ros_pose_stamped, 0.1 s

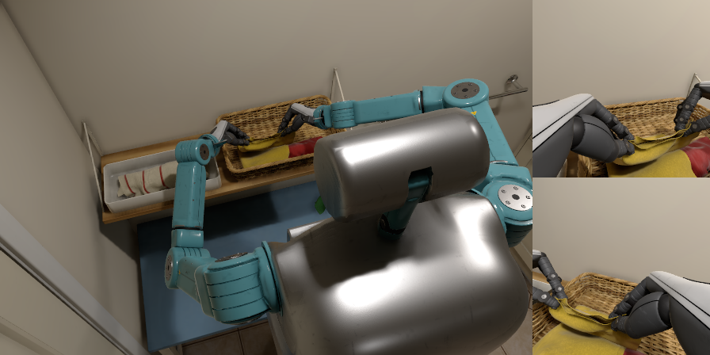R 560 3 525, 6 62 -79, 100 0 7, 0, tips 12 44 124, 21 49 125, 3 54 127. L 561 119 525, 5 -72 -70, -100 0 -7, 0, tips 15 -40 125, 22 -52 126, 3 -45 124. Base. Camera -242 246 1386, 60 -14 -79, -27 -96 -3
right_pose: {position: {x: 0.5604, y: 0.0027, z: 0.5245}, orientation: {x: -0.659, y: -0.677, z: -0.254, w: 0.205}}
right_gripper: {position: 0.0000}
right_thumb: {thumb_x: 0.0125, thumb_y: 0.0443, thumb_z: 0.1238}
right_index: {index_x: 0.0214, index_y: 0.0491, index_z: 0.1252}
right_middle: {middle_x: 0.0032, middle_y: 0.0544, middle_z: 0.1269}
left_pose: {position: {x: 0.5606, y: 0.1194, z: 0.5249}, orientation: {x: 0.643, y: -0.659, z: 0.297, w: 0.253}}
left_gripper: {position: 0.0000}
left_thumb: {thumb_x: 0.0151, thumb_y: -0.0401, thumb_z: 0.1249}
left_index: {index_x: 0.0222, index_y: -0.0518, index_z: 0.1261}
left_middle: {middle_x: 0.0033, middle_y: -0.0452, middle_z: 0.1235}
base: {forward: 0.0000, left: 0.0000, turn_left: 0.000}

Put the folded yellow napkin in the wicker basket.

right_pose: {position: {x: 0.5552, y: 0.0026, z: 0.5216}, orientation: {x: -0.661, y: -0.676, z: -0.251, w: 0.209}}
right_thumb: {thumb_x: 0.0201, thumb_y: 0.0806, thumb_z: 0.1026}
right_index: {index_x: 0.0184, index_y: 0.0249, index_z: 0.1119}
right_middle: {middle_x: 0.0050, middle_y: 0.0383, middle_z: 0.1183}
left_pose: {position: {x: 0.5555, y: 0.1192, z: 0.5219}, orientation: {x: 0.641, y: -0.661, z: 0.294, w: 0.257}}
left_gripper: {position: 0.0002}
left_thumb: {thumb_x: 0.0202, thumb_y: -0.0791, thumb_z: 0.1022}
left_index: {index_x: 0.0173, index_y: -0.0220, index_z: 0.1098}
left_middle: {middle_x: 0.0049, middle_y: -0.0367, middle_z: 0.1185}
base: {forward: -0.0001, left: -0.0001, turn_left: 0.000}
